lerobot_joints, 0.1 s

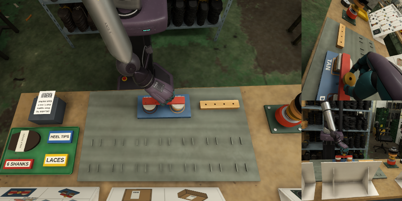R joints 14 37 24 119 -113 -21 52, 440 153 969, 0 1 -100, 37 93 1, 18, tips 14 23 124, 15 67 125, 7 45 62, -10 43 56, -22 42 51. Torso joints 788. Base. Camera 735 142 1634, -39 -6 -92, 0 100 -7
{"j1.pos": 14.2, "j2.pos": 37.4, "j3.pos": 24.2, "j4.pos": 119.5, "j5.pos": -113.0, "j6.pos": -20.7, "j7.pos": 52.3, "grip.pos": 19, "thumb_x.pos": 14.4, "thumb_y.pos": 23.2, "thumb_z.pos": 124.0, "index_x.pos": 14.7, "index_y.pos": 67.3, "index_z.pos": 125.2, "middle_x.pos": 6.5, "middle_y.pos": 45.3, "middle_z.pos": 62.3, "ring_x.pos": -9.9, "ring_y.pos": 43.3, "ring_z.pos": 55.9, "little_x.pos": -22.0, "little_y.pos": 42.0, "little_z.pos": 50.8, "t1.pos": 788.1, "forward.pos": 0.0, "left.pos": 0.0, "turn_left.pos": 0.0}

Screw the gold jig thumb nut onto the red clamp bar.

{"j1.pos": 20.5, "j2.pos": 38.5, "j3.pos": 32.8, "j4.pos": 122.5, "j5.pos": -97.0, "j6.pos": -10.6, "j7.pos": 43.3, "grip.pos": 3, "thumb_x.pos": 16.2, "thumb_y.pos": 40.7, "thumb_z.pos": 119.6, "index_x.pos": 17.2, "index_y.pos": 50.3, "index_z.pos": 120.3, "middle_x.pos": 6.6, "middle_y.pos": 44.5, "middle_z.pos": 63.0, "ring_x.pos": -10.1, "ring_y.pos": 43.1, "ring_z.pos": 55.8, "little_x.pos": -21.6, "little_y.pos": 42.0, "little_z.pos": 50.7, "t1.pos": 788.3, "forward.pos": 0.0, "left.pos": 0.0, "turn_left.pos": 0.0}
